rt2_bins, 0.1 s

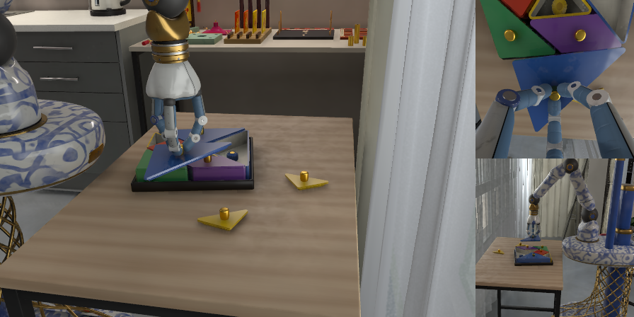R 431 -35 108, 0 0 -100, 92 -40 0, 10, tips 0 -13 146, 11 6 146, -11 6 146. Base. Camera 698 -759 409, -20 90 -40, 98 20 -3

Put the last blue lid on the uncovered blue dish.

0 133 141 128 129 128 143 255 128 128 128 128 128 128 128 128 128 128 128 128
